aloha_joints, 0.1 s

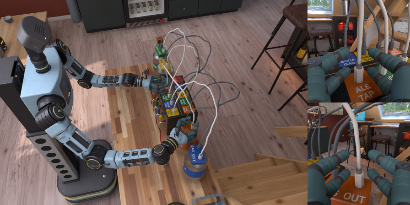R joints 31 27 7 72 96 -51 22, 689 -326 254, 83 56 1, 56 -83 -1, 28, tips 18 -22 131, 19 22 131, -19 23 132, -19 -22 131. L joints 18 1 -29 95 -11 -22 111, 640 -10 209, 92 -40 -1, -40 -92 2, 28, tips 18 22 131, 19 -22 131, -19 -22 131, -19 22 131. Torso joints 696. Base. Camera 399 -929 1206, 11 63 -77, 98 -21 -3
[0.322, 0.019, -0.507, 1.656, -0.188, -0.384, 1.933, 0.25, 0.018, 0.022, 0.131, 0.019, -0.022, 0.131, -0.019, -0.022, 0.131, -0.019, 0.022, 0.131, 0.534, 0.470, 0.124, 1.263, 1.675, -0.886, 0.388, 0.25, 0.018, -0.022, 0.131, 0.019, 0.022, 0.131, -0.019, 0.023, 0.132, -0.019, -0.022, 0.131, 0.696, 0.000, 0.000, 0.000]

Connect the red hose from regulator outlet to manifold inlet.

[0.276, 0.060, -0.520, 1.757, -0.191, -0.431, 1.940, 0.25, 0.018, 0.022, 0.131, 0.019, -0.023, 0.131, -0.019, -0.022, 0.131, -0.019, 0.021, 0.131, 0.493, 0.505, 0.153, 1.315, 1.690, -0.914, 0.412, 0.24, 0.018, -0.022, 0.132, 0.019, 0.022, 0.131, -0.019, 0.022, 0.132, -0.019, -0.022, 0.132, 0.697, 0.000, 0.000, 0.000]
